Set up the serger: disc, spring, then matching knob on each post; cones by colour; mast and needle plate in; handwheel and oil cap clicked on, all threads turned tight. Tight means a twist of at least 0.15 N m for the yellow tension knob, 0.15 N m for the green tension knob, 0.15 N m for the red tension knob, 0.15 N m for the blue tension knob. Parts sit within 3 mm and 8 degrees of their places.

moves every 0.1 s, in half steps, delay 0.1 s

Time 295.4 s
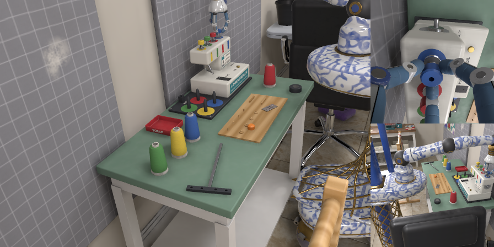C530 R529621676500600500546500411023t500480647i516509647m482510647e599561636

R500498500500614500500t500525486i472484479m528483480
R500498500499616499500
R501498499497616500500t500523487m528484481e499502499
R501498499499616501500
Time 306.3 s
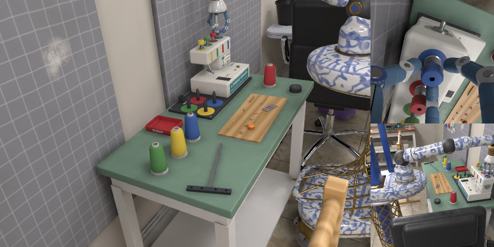C530 R529621676500600500573500432032t500477647i521512647m479512647e599562636

R501498501500530500500t500501500i495497500m505497500
R500500500500564500500i495497500m505497500
R500500500500596500500t500507497i493496497m506496497
R500500500500612500500t500516493i482491490m517489490
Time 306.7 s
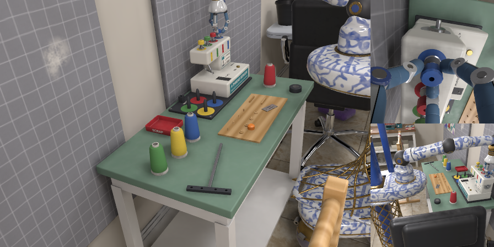C530 R529621676500600500555500416024t500479648i517509648m483511648e599561636

R499500501500616500500t500524488i472487481m526483481
R500500500500616500500t500525486i470486478m527481478e500500500
R500498500499616501500t500523487i470487479m527480479
R500498500499616501500i469488479m526479479
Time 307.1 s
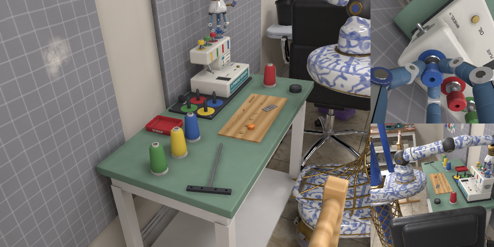C530 R529621676500600500476500403020t500483646i517507647m486512647e599560635

R500498500499616499500t500517492i475493486m519482486
R500498500499616499500t500518491i473492485m520480485
R500498500500616500500t500517491i474493485m518480485
R501498501500616500500t500520490i471492483m520479484
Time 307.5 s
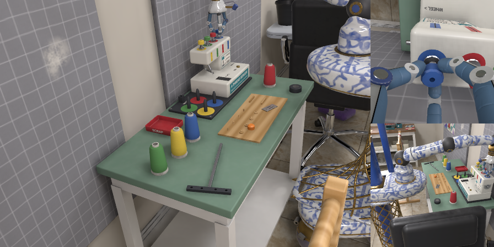C530 R529621676500600500412500453020t500482647i517506647m486512646e598560634

R501498501499612501500t500522488i468491480m522476481
R500498500499586501500t500523487i466492478m521474480
R500498500500492500500i464493478m519472481
Rt501523487i464495478
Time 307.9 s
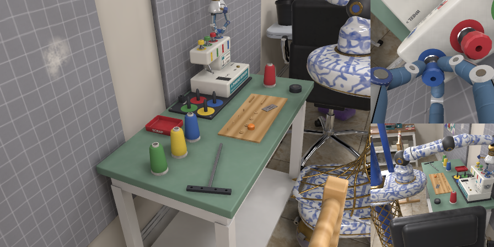C530 R529621677500600500403500525020t500483646i519505647m490515645e598558633

Rt501523487i464494478m518471480
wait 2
Rt501520489i471491482m522478481
Rt500509496i487496494m509490494
Rt500499500i501500500m499500500
R501496501t500499500m499500500
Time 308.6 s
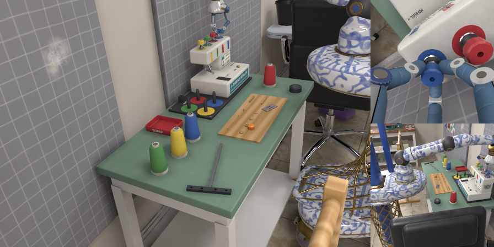C530 R528621676500600500400500507021t500482647i517508647m487513646e597559633

R501482501500500500500t500499500i500501500m498500500
R504466499t500498500i500501500m498500500
R512446492500498500500t500496499i502502499m496501499
R525436485500494500500t500491500i508505499m489503500
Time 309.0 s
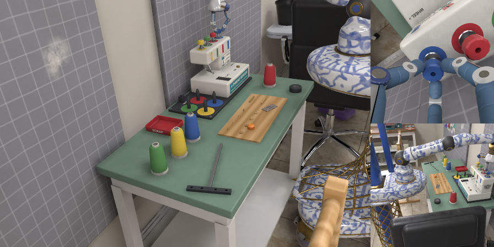C530 R529618677500600500400500507026t500480647i519510647m485514647e597558633

R548452472500492500500t500486500i512507499m486504500
R569478460500492500500t500488500i511507500m487504500
R587508449497490500500m492502500e600408507
R590530443497488500500e595426502
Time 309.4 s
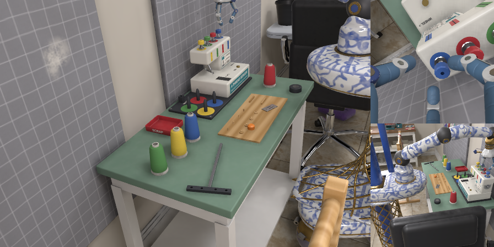C530 R538609671500600501400500503050t500466647i529516646m472517646e610541634

R588548445499486499500e582442497
R587556446499484499500
R584562449497484500500
R582566450497486500500
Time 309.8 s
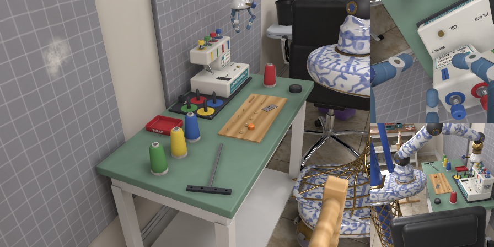C530 R556617660500600501400500493057t500464646i532518646m469518646e627527633

R579570453497486500500
R575572454499486499500
R571574456499488499500
R568574458499490499500
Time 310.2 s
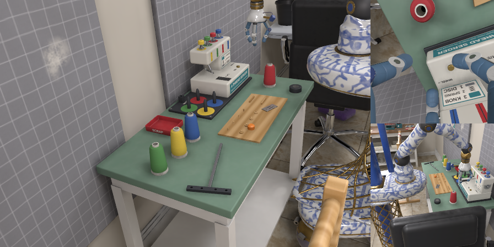C530 R572632650500600500402500482057t500464646i532518646m469518646e635522631

R553564466500492500500e507508510
R539554477500494500500e500512511
R520544487
R507534496
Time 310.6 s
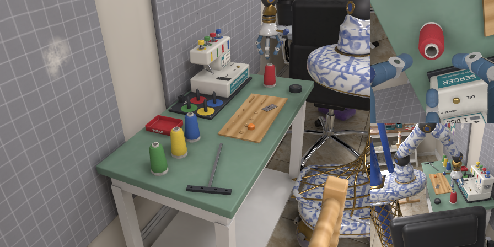C530 R584646643500600500403500476057t500464646i532518646m469518646e637523632

R500520500
hold
hold
hold
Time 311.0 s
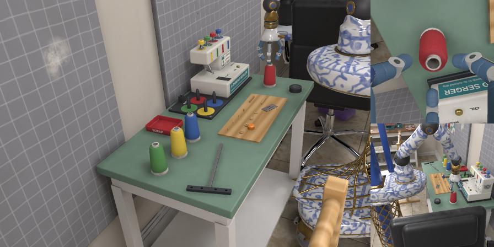C530 R585651642500600500403500476057t500464646i532518646m469518646e635525634

hold
R502508496
R503518494
R502528496
R501532499
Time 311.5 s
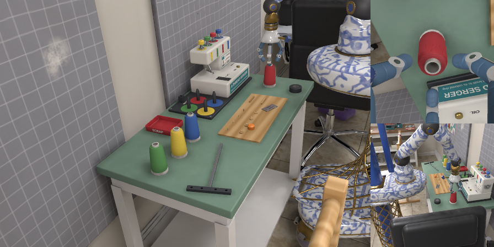C530 R585654641500600500403500476057t500464646i532518646m469518646e634526634

R501534499
R501532499
R500526500
R500518500
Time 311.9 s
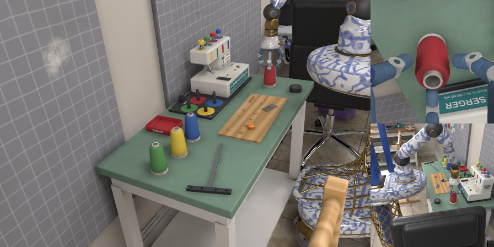C530 R585661641500600500403500476057t500464646i532518646m469518646e630530636

R500508500
hold
R500500500
hold
Rt500502500i498499500m502499500
Rt500505500i496498500m504498500
hold
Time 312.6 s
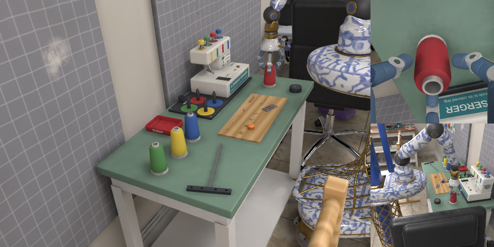C530 R585662641500600500403500476056t500464646i532518646m469518646e628531636

Rt500505500i496498500m504498500
Rt500505500i496498500m504498500
Rt500505500i496498500m504497500
Rt500505500i496498500m504497500
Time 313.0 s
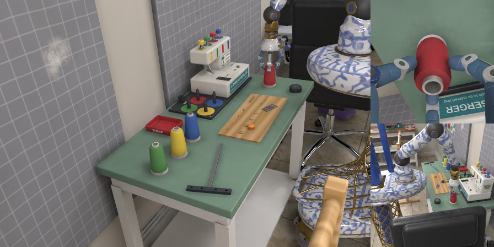C530 R585662641500600500403500476045t500471646i527516646m474516646e628531636

Rt500501500i499499500m501499500
Rt500505498i493496497m507496497
Rt500510496i487492495m513492495
R500498500t500514495i484490493m517490493
R500484500t500513495
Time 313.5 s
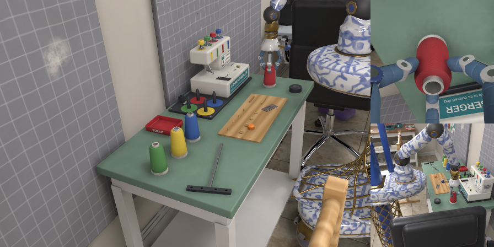C530 R585662641500600500403500476040t500473646i525514646m476514646e628531636

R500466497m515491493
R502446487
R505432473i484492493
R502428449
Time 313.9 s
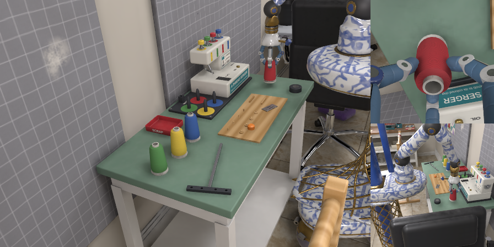C530 R585654640500600500403500476039t500473646i525514646m477514646e631527634

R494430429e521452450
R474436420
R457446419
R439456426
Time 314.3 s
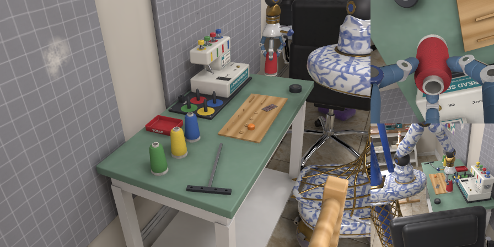C530 R582640625500600501403500476039t500473646i525514646m477514646e635516623

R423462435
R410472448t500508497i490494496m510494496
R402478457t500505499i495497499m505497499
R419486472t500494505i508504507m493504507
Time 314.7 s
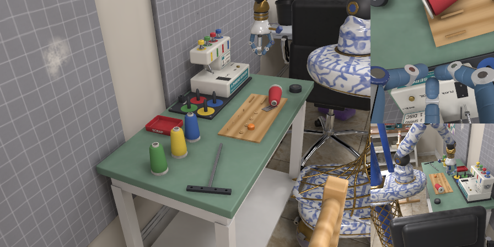C530 R566633613500600501403500476006t500487641i509506640m491505640e627515617

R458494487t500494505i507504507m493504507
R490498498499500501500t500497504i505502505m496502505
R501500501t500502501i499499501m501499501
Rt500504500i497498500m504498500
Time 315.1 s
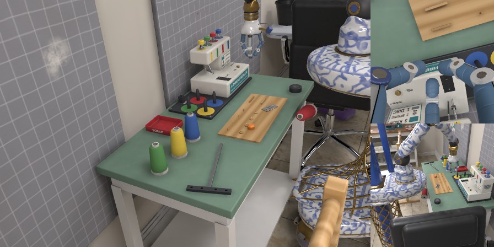C530 R558631610500600500403500476018t500482646i515509646m486508646e620519618

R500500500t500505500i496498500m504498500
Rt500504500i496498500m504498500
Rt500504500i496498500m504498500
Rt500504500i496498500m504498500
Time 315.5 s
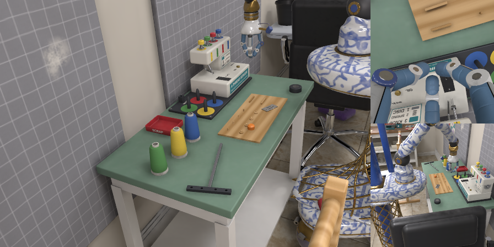C530 R557632610500600500403500476008t500488646i511506646m490506646e621519618

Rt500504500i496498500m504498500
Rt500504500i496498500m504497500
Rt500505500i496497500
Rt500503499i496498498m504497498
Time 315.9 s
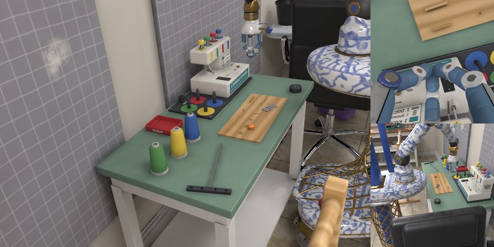C530 R557632610500600500403500476000t500492647i508504647m493504647e621519618

Rt500504498i495497497m506497497
Rt500497499i501501498m500500498
Rt500483500i514508500m486508500
Rt500473500i523513500m476514500
Rt500476500i522513500m477513500
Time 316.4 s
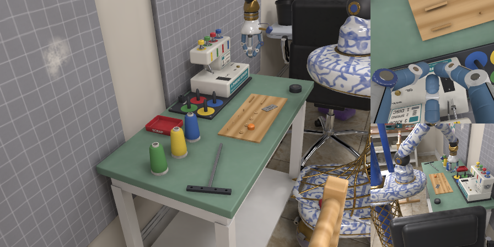C530 R557632610500600500403500476016t500482647i513508646m488507647e621519618

Ri514508500
hold
hold
hold
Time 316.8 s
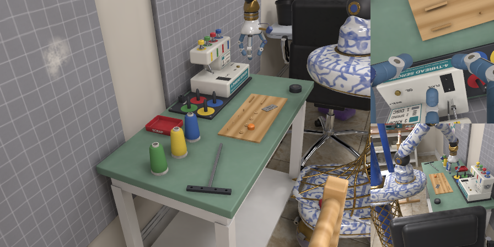C530 R557632610500600500403500476056t500463647i531518647m469518647e621519618

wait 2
R496498484t500496500i504502500m496502500
R490496466500502500500t500490500i509505500m491505500
R483492444t500486500i513508500m487507500
R481490427500504500500t500488500i511507500m489506500
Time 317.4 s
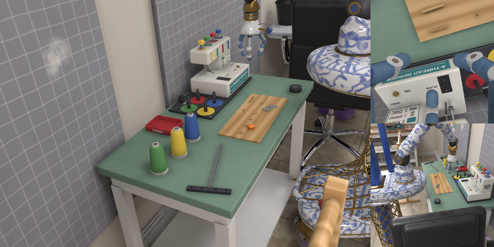C530 R556631606500600500403500477069t500457647i537521647m463521647e618518615

R483488409500504500500i507504500m493504500
R485488396500504500500
R489490392499506499500
R494492391499506499500e472500461
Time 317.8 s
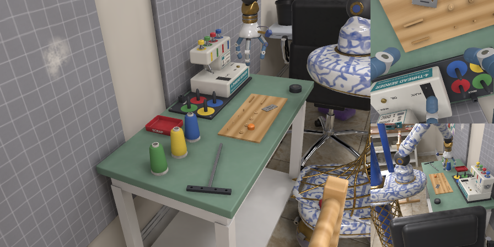C530 R553629589500600500402500479089t500447647i545526647m455526647e614517608

R499494391500506500500
R505494391499506501500
R513496391497506500500
R518500393499504499500
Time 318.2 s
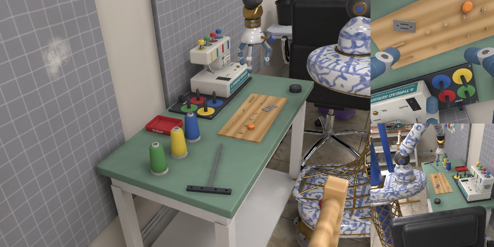C530 R552628566500600501401500484089t500447647i545526647m454526647e608517598

R523502393500506500500
R529504393500506500500
R536508398499506501500e482506451
R540514399497506500500
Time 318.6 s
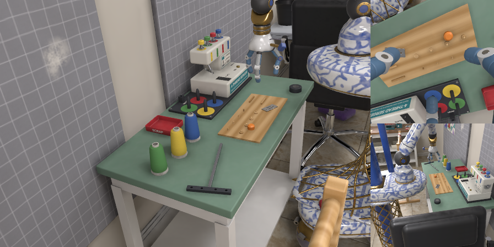C530 R557628543500600501401500488089t500447647i545526647m454526647e604517587

R546518402499506499500
R550522407499506499500
R554528411500506500500
R558534416500508500500
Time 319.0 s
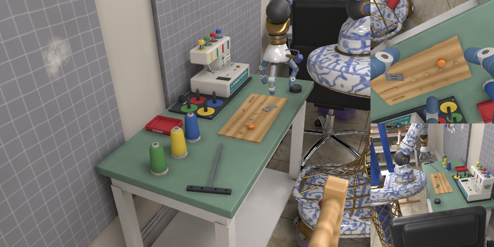C530 R566632523500600500400500492089t500447647i545526647m454526647e601518575

R561542418500508500500
R562548426497508500500
R564558437497508500500e489528436
R564566445500508500500
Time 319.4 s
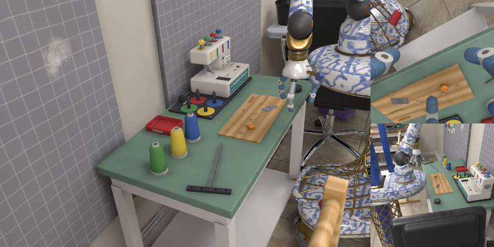C530 R578641505500600501400500498089t500447647i545526647m454526647e599522560

R559578458500508500500
R555584468500508500500
R546582482499506499500
R534574493499506501500
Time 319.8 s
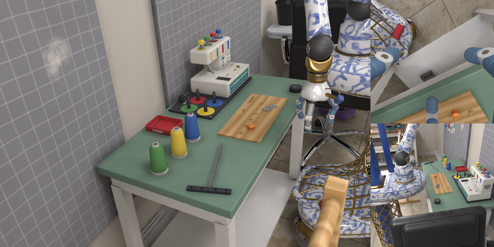C530 R590657496500600501400500504089t500447647i545526647m454526647e597530545

R523558501499504501500
R516540502
R506520503
R501506501
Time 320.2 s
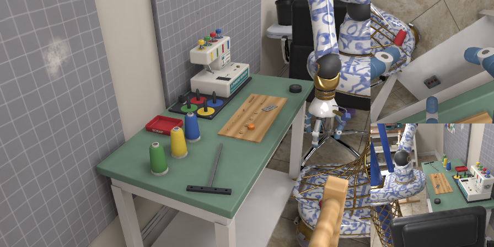C530 R596670495500600500400500507089t500447647i545526647m454526647e598537534

hold
hold
hold
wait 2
R500506500e494508505
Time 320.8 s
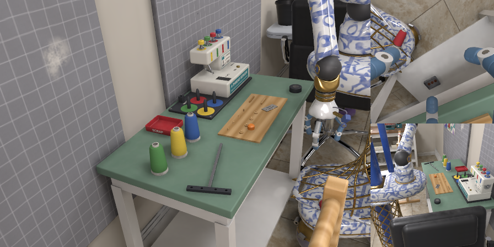C530 R596670495500600500400500507089t500447647i545526647m454526647e598537534

R500516500e494520505
R500530500500502500500e497532503
R500540500e500540500
R501550501e499548496
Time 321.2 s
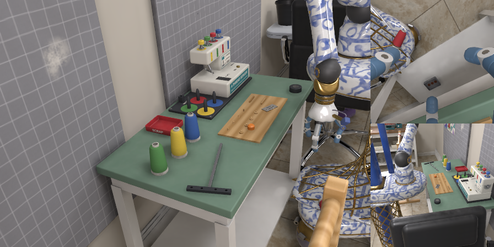C530 R596674495500600500400500508089t500447647i545526647m454526647e597541535

R501552501e499548493
R500544500e502542496
R500540500e501540499
R500540500e500540500
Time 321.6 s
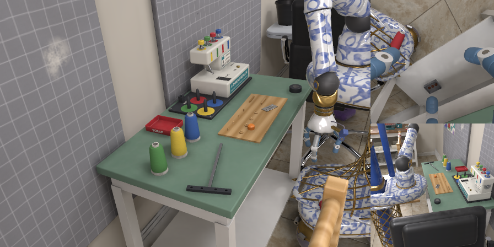C530 R596684495500600500400500508089t500447647i545526647m454526647e597550534

R500540500e500540500
R500540500e500540500
R500538500e500538503
R500538500e500540503
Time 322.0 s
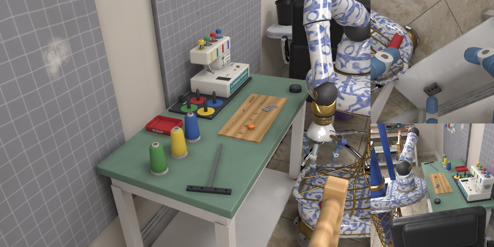C530 R596693495500600500400500508089t500447647i545526647m454526647e597559533

R500540500e501540501
R501542501e500542500
R501540501e500542500
R500540500e500542500
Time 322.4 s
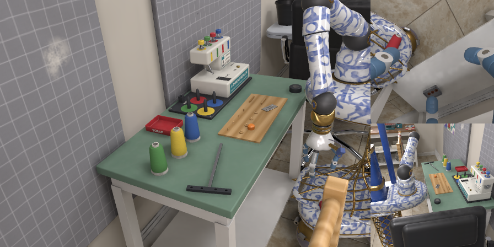C530 R596701495500600500400500508089t500447647i545526647m454526647e597568534

R500542500e500542500
R500540500e500542500
R500532500e501536504
R500520500e501526507
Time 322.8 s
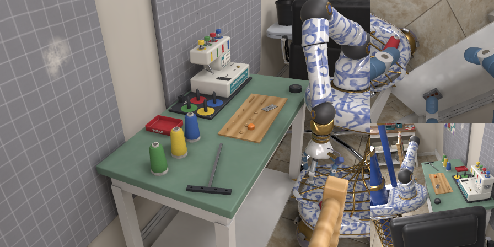C530 R596710495500600500400500508089t500447647i545526647m454526647e597576534

Re500512506
hold
hold
hold
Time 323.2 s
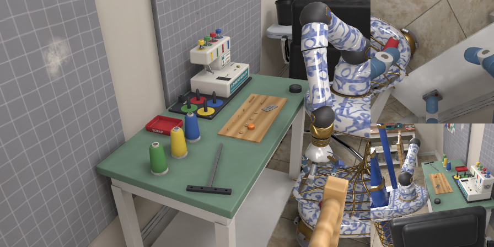C530 R596713495500600500400500508089t500447647i545526647m454526647e597580535

R500504500
R501518501
R503536503
R505560506
